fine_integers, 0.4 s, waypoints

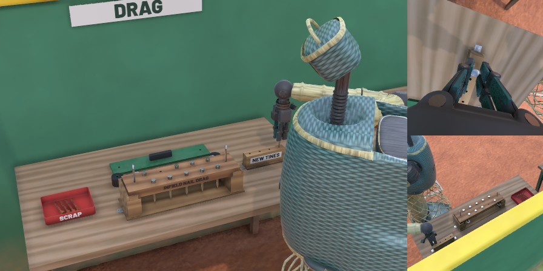R 301 -655 892, 0 0 -100, -62 78 0, 17. Camera 27 1431 2116, 25 -82 -51, -96 -29 0
30131,-65492,89152,10357,-29644,-62,1700

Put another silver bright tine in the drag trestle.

30111,-65463,89536,10316,-29653,17,49
